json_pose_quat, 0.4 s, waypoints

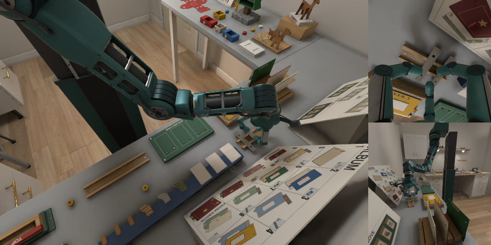R 280 482 36, 0 0 -100, 22 -97 0, 32, tips 0 -24 137, 21 12 136, -20 12 136. Base. Camera 507 119 607, -53 21 -82, 37 93 -1
{"arm": {"position": [0.280, 0.482, 0.036], "rotation": [0.002, 0.994, 0.113, -0.001], "gripper": 0.032, "thumb": [0.000, -0.024, 0.137], "index": [0.021, 0.012, 0.136], "middle": [-0.020, 0.012, 0.136]}, "base": [0.000, 0.000, 0.000]}

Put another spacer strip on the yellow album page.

{"arm": {"position": [0.281, 0.484, 0.011], "rotation": [0.003, 0.994, 0.108, -0.001], "gripper": 0.031, "thumb": [0.000, -0.025, 0.136], "middle": [-0.021, 0.012, 0.136]}}
